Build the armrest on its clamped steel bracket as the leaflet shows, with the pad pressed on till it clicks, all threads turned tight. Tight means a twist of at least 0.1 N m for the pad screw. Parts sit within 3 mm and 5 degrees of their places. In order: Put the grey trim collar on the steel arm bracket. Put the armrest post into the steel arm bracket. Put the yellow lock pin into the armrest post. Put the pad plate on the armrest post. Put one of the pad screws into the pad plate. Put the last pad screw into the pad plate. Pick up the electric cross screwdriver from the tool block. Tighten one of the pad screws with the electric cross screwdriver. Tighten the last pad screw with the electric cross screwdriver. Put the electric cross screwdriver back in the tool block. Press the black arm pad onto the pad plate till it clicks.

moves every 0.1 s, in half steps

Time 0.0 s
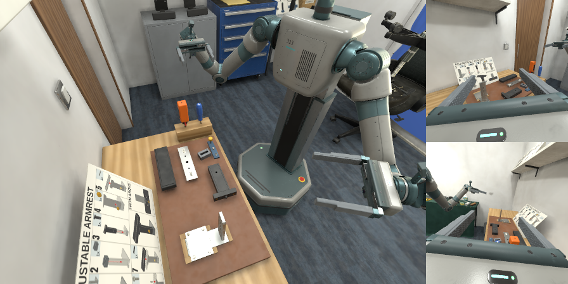C548 R482610474525507404403500474128e511673560 L566617323403507525524490597128e663671358

R503498501 L503498501
R503496501 L501496502
R503488501e499488498 L501486502e497488499
R501474502e499476498 L501474502e498476501
R501460502e499460498 L503460501e498460501
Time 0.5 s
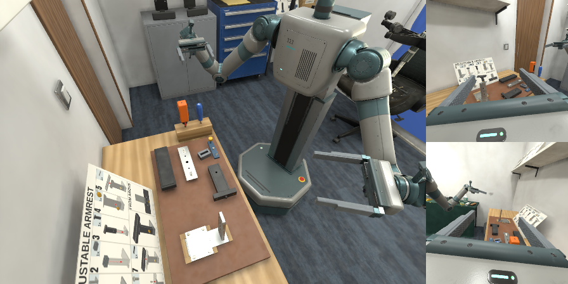C548 R482609473525507404403500474128e511671560 L566616323403507525524490597128e663670358

R501448502e498450501 L503448501e499450498
R503436501e492442501 L503436501e500442494
R503434501e492440501 L501432502e499440492
R503438501e494442500 L501436502e499442496
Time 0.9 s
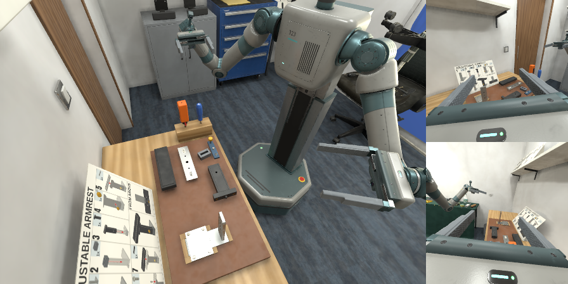C548 R482599473525507404403500474128e510662560 L566606323403507525524490597128e663661357

R501442502e498444501 L501442502e499444498
R501444502e500446500 L503444501e500446500
R501442504e497446499 L503444503e500446500
R503446503e499448498 L503446501e498448501
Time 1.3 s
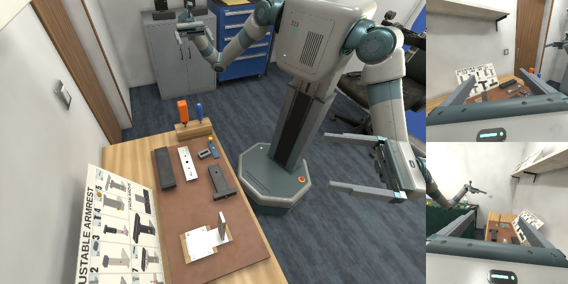C548 R482590474525507404403500474128e510653560 L566597323403507525524490597128e663652357

R503444501e499446498 L503444501e497446499
R503444501e500446500 L503444501e498446501
R503442501e500444500 L503442501e500444500
R503444501e500444500 L501444504e500444500
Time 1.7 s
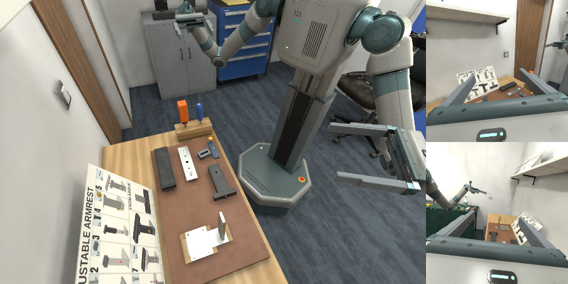C548 R482580473525507404403500474128e510644560 L566588323403507525524490597128e663643357

R501446502e501446497 L501444502e498446501
R501446502e499446498 L501444502e498446501
R501446502e499446498 L503446501e498446501
R503444501e497446499 L503444501e500446500
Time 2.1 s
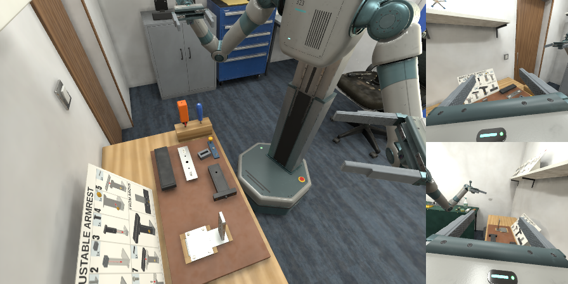C548 R482572474525507404403500474128e510635560 L566579323403507525524490597128e663634357

R503444501e499446498 L503446501e500446500
R503448501e504448499 L503448501e499448503
R503458501e509454497 L501458502e498454507
R503472503e508468497 L501472502e498468507
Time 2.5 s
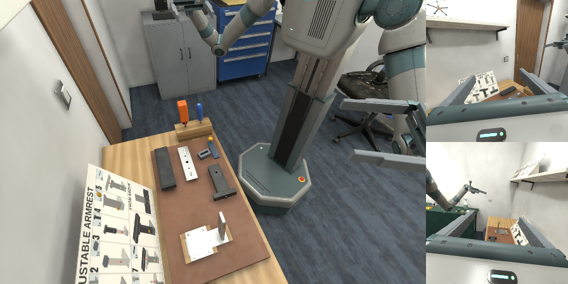C548 R482563473525507404403500474128e510626560 L566571323403507525524490597128e663625357

hold
hold
R501496502
hold
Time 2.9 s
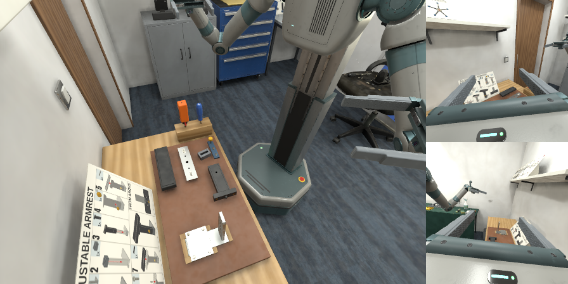C548 R482562474525507404403500474128e511625560 L566569323403507525524490597128e663623358

L503496503
L503496503
hold
B503504499
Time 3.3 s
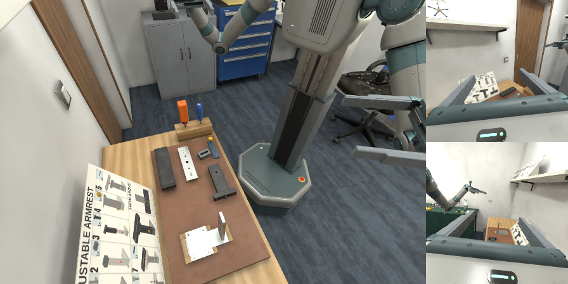C548 R482562474525507404403500474128e511624560 L566569323403507525524490597128e663623358

B511513496
B520525493
B529535491
B535543489
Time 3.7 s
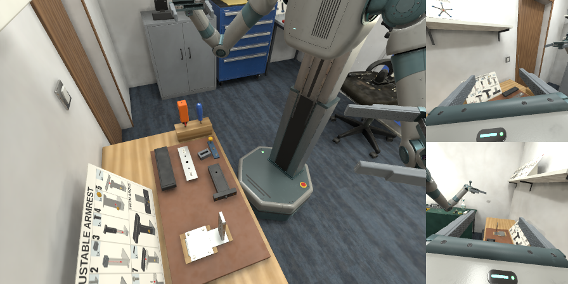C548 R481562466524507403403500476128e512624550 L563568314404507526526491596128e661623346

B540548487
B541550486
B540549487
B536544488
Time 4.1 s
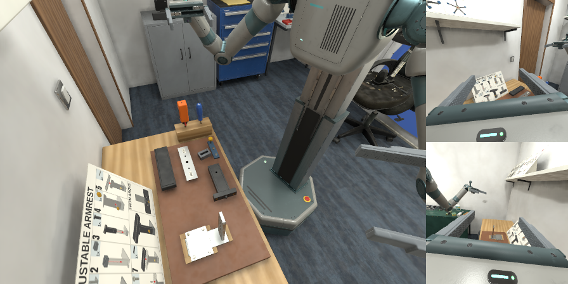C548 R480562443520507402402500480128e514624528 L556569287405507530529490595128e655623318

B530537490
B523528492
B514518495
hold
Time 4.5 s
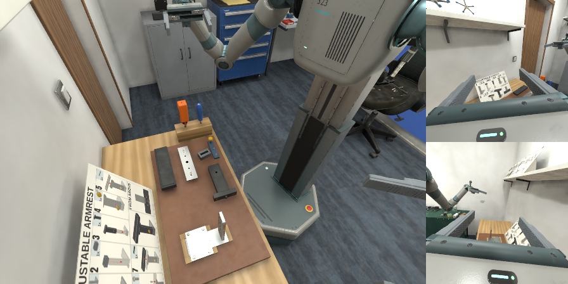C548 R479562429518507402402500482128e515625515 L551570272406507533532490594128e651623301

hold
hold
hold
R500500494
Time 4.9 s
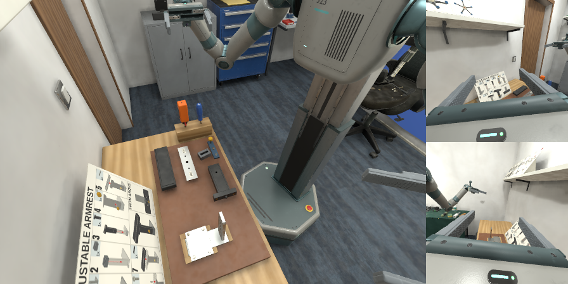C548 R480562432518507402402500482128e515624515 L551569275406507532532491594128e651623301

hold
hold
hold
hold
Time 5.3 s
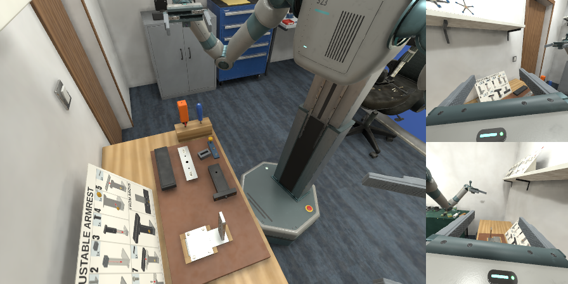C548 R479562430518507402402500482128e515625514 L551569273406507532532490594128e651623301

hold
hold
hold
hold
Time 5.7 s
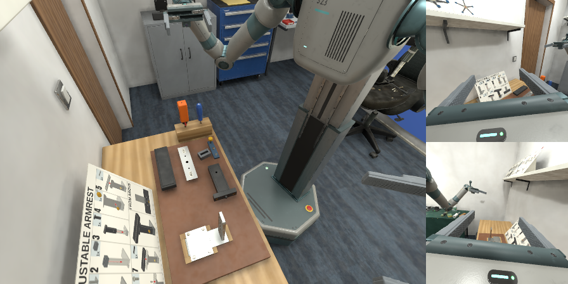C548 R479562431518507402402500482128e515625514 L551569274406507532532490594128e651623301

Le508496497
Le535484491
Le562468484
Le580456479
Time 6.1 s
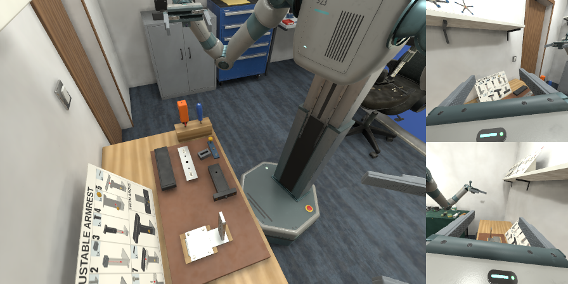C548 R479562431518507402402500482128e515625514 L551569274406507532532490594128e656621300

Le581448477
Le579444477
Le576440476
R502506499502500499460 L499498503503500501460e559448481
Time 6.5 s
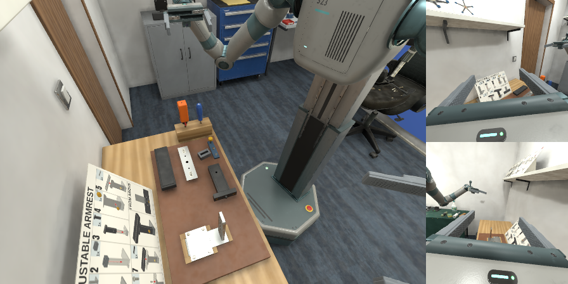C548 R480562430518507402402500482128e515625514 L551569274406507532532490594128e669612296

R501518491504500501460 L490494508508502504460e529468487
R501540478510498503460 L477488513515502507460e495494493
R500570464517498506489 L461480521527504509471e467516497
R497596450524498508500 L448474526536506512500
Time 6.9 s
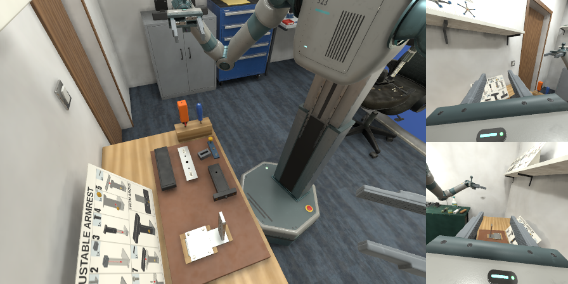C548 R479567427518512402402499481078e516625514 L548568275406502534533484593063e671609294

R496614444531498508500 L440470528543506514500
R496624442532496507500 L436470530545508513500
R496630442535496508500 L438470529547508513500
R495632444535496508500 L439470526549508512500
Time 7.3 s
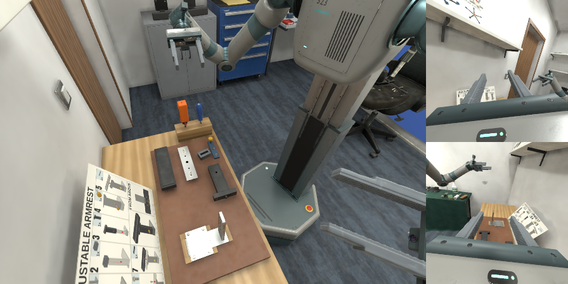C548 R478590416520531407402499479078e517626513 L536563280408484537540462583063e661615295

R491634448538498510500e491504482 L439472526549508512500
R490634450538498510500e487504477 L441474524548508510500
R487634454538496512500e484504474 L442476523548510510500
R488636455538496512500e481502473 L444478523550510507500
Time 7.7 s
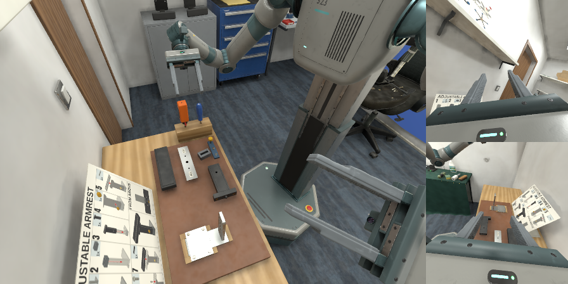C548 R477612407520551416403498476078e516627510 L526559284412469535547443567063e651621298

R485636459540496511500e478500468 L444480523550510507500
R484636461542496510500e474502465 L444482521549510506500
R481636465543496512500e472500457 L445484518549510506500
R480636469543496512500e469502452 L445488518548512504500
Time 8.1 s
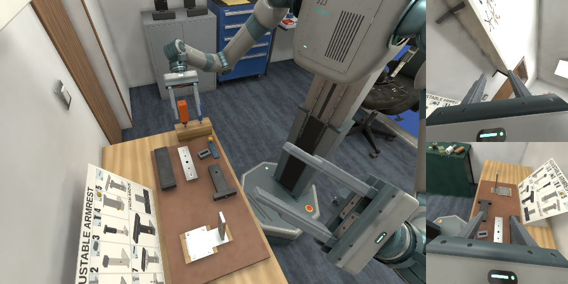C548 R473635401518570431404498473078e512628504 L516556287415457530552428546063e641626302

R477636472545496513500e470502447 L445490518550512503500
R474634475545496513500e468502441 L446494520549512501500
R473628478545496513500e468500435 L443496519549512501500
R474626482543496512500e474502435 L444500521549512499500
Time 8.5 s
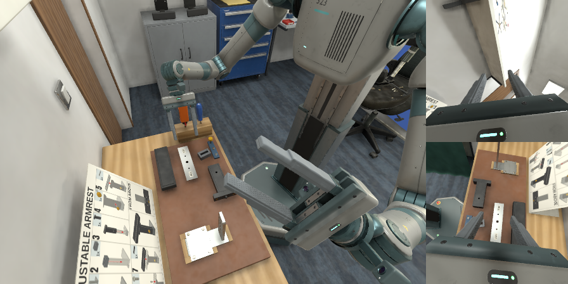C548 R469658396515586451405499470078e507628495 L507555289417448522556419520063e632629306

R476624487536498510500e484504440 L442502521549512499500
R483618494529498509500e496508455 L442506521548512497500
R490602497e508512469 L442508523548514497500
R496578499 L441512526547514495500
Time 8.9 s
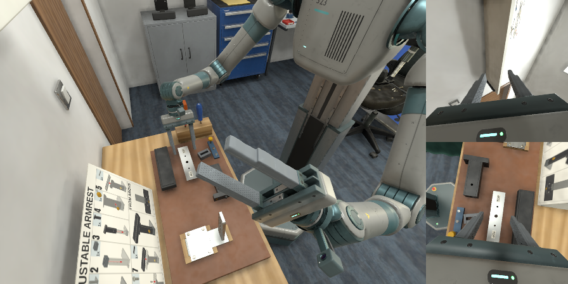C548 R466677394512593465405500468078e506629487 L497557293418444513555417493063e624632311

R498550501503500503500 L440516528549514495500
R503526501 L438520529549512493500
R503510501 L439524531549512493500
L440528533548512491500
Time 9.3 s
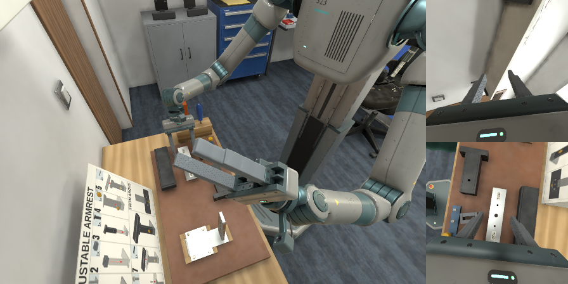C548 R466682395511593466405500468078e507630486 L486560297417444504551421466063e617634315

L438532535548514491500
L438534540547514489500
L437538544547514489500
L439540548546512487500
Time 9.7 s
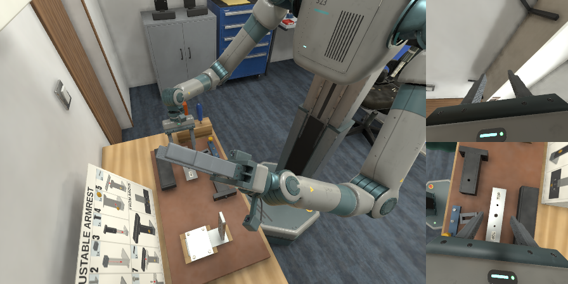C548 R466682395511593466405500468078e507630486 L475566304414449496543431442063e611635318

L438546552548512487500
L440550556548512485500
L441554560548512485500
L442556564545512483500
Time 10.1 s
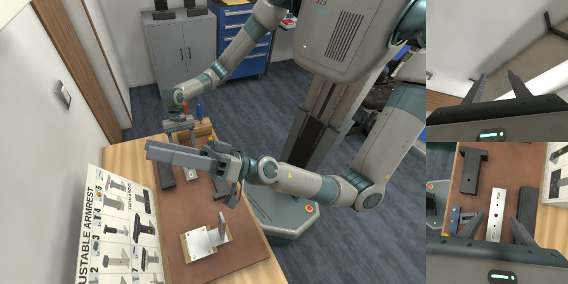C548 R466682395511593466405500468078e507630486 L465575313410458490534447422063e605636323

L444560569544512482500
L447564575546512479500
L450568580546510479500
L453572586545510477500e465504543
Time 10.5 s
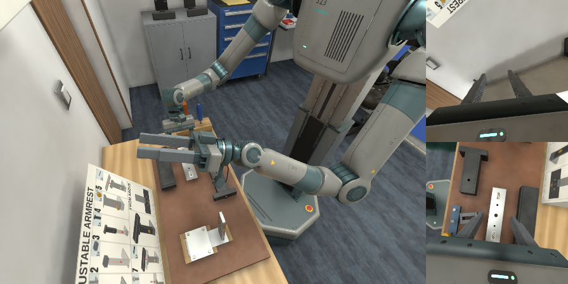C548 R466682395511593466405500468078e507630486 L456585325405471486524466409063e599636330

L457576592544508475500e466506547
L461580597544508473500
L467584602543508472500
L473588606540506470500
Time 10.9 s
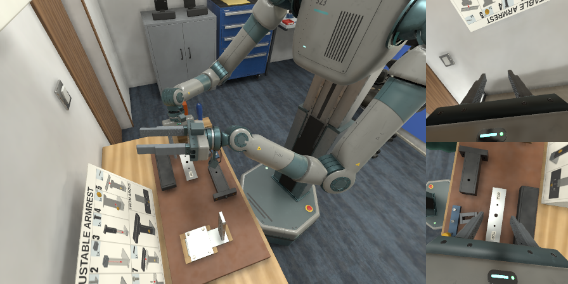C548 R466682395511593466405500468078e507630486 L449599341402489486516487402063e594638339

L480590609540506470500
L489594615538504469500
L496596617537502467500e483508583
L505596618534502464500e484504574
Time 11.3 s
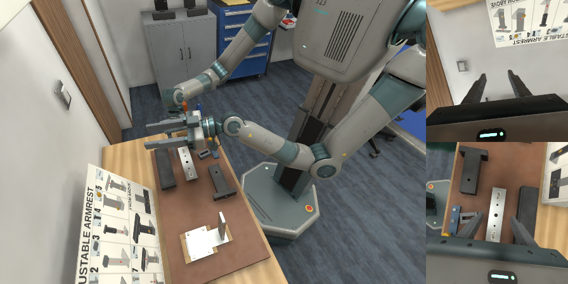C548 R466682395511593466405500468078e507630486 L446615360401509487513506401063e591640353

L513598617531500463500e488502560
L523598615529498462500e485498535
L532600612525496463500e484494514
L535582589519496470500e486494507
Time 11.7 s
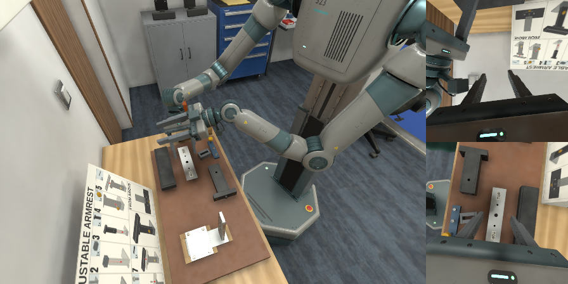C548 R466682395511593466405500468078e507630486 L449631378406531489518519403062e589640361

L524550555512498481500
hold
L511518517
hold
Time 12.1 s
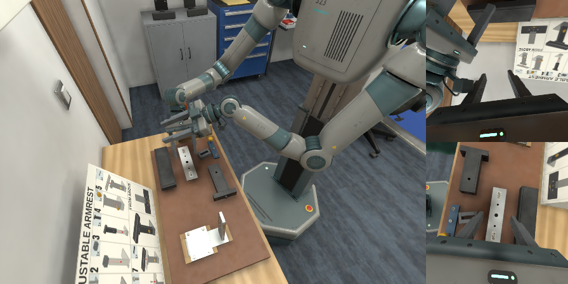C548 R466683395509591460405496468078e510631490 L451634383408539492519524405062e587639361

hold
hold
Le496496482
Le487488452
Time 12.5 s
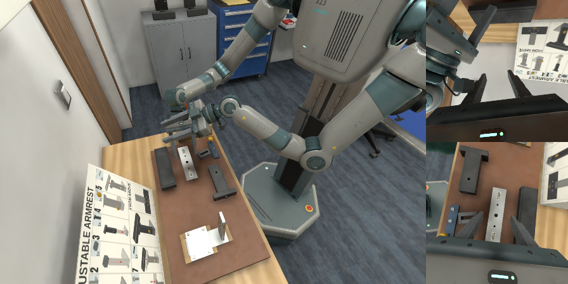C548 R466683395509591460405495468078e510631490 L451634383408539492519525405062e587639360

L506510504491498503500e476478428
L505510502e470472419
Le466466419
Le463460422
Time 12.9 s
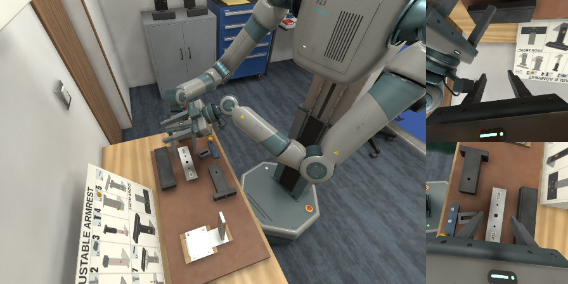C548 R466683395509591460405495468078e510631490 L451635383408539491519524405062e582634346

Le461456427
Le457450430
Le455446436
Le453442441
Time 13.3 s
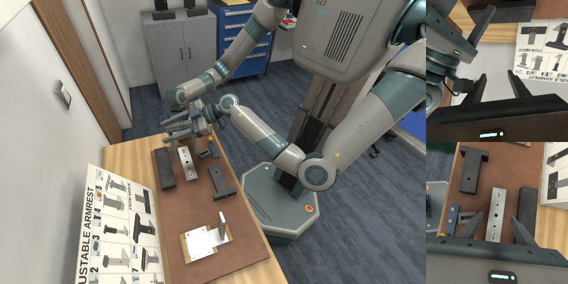C548 R466683395509591460405495468078e510631490 L451634383408539491519524405062e575626333

Le452438445
L506512504e452438456
L505518502491498499500e461454476
L506530500492494495500e475478501
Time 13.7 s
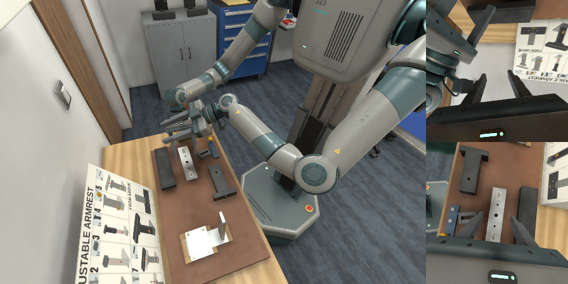C548 R466684395509591460405496468078e510631490 L451635383409539491520524405062e567615324

L520552501489490487500e487502524
L536574506489484481500e498520541
L564594519487482477500e511538553
L588610532485482478500e523552562
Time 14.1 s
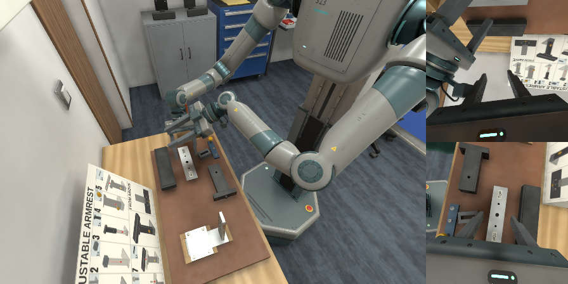C548 R466684395509591459405495468078e511632490 L457645382416552485530521407062e566615326

L605614549483486483500e533562567
L603584548484486487500e530554566
L605578547490486484500e535550560
L606576551494488483500e537548561
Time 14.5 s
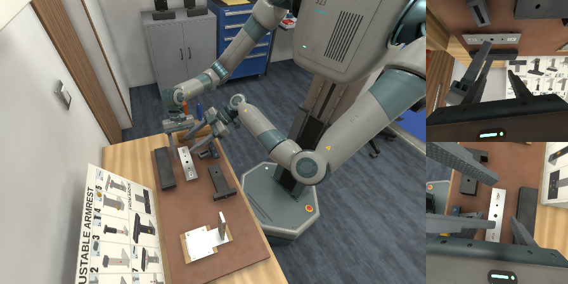C548 R466682394511593465405499468078e508630487 L471659390421557476537512408063e572625336

L603578554496488482500e537546565
L604586562497488480500e536544570
L602602574499490473500e530540583
L592614581498492467500e522532590
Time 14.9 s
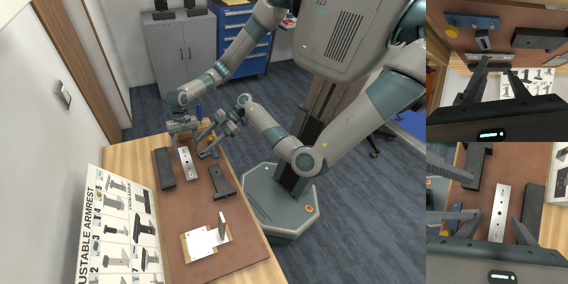C548 R467685397508593465406495466078e510631490 L487671397430562465550507414062e577632347

L561618578499496462500
L507592538496494472500
L478580510499496479500
L466570495e472486523
